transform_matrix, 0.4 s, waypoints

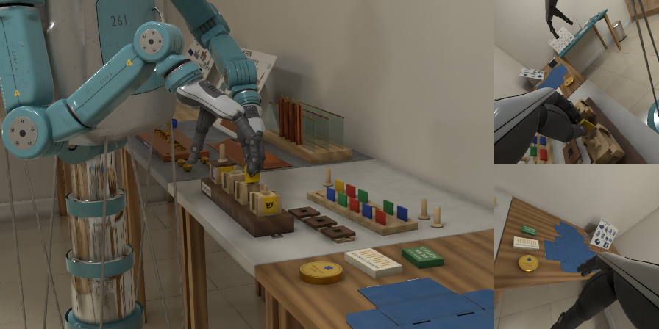R 427 -201 242, 0 0 -100, 100 0 0, 96, tips 15 -12 123, 21 106 124, 4 106 125. L 267 216 121, 3 -2 -100, -69 72 -3, 0, tips 16 -40 125, 22 -56 125, 4 -55 126. Base. Camera 1069 -1372 553, -44 87 -23, 89 45 -3
right matrix: 0.000 1.000 0.000 0.427 1.000 0.000 0.000 -0.201 0.000 0.000 -1.000 0.242; gripper: 0.096; thumb: 0.015 -0.012 0.123; index: 0.021 0.106 0.124; middle: 0.004 0.106 0.125
left matrix: -0.719 -0.694 0.027 0.267 -0.695 0.719 -0.020 0.216 -0.005 -0.033 -0.999 0.121; gripper: 0.000; thumb: 0.016 -0.040 0.125; index: 0.022 -0.056 0.125; middle: 0.004 -0.055 0.126
base: 0.000 0.000 0.000

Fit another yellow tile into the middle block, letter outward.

left matrix: -0.729 -0.684 0.019 0.268 -0.684 0.729 -0.017 0.218 -0.002 -0.026 -1.000 0.114; thumb: 0.016 -0.051 0.120; index: 0.021 -0.050 0.123; middle: 0.005 -0.050 0.123
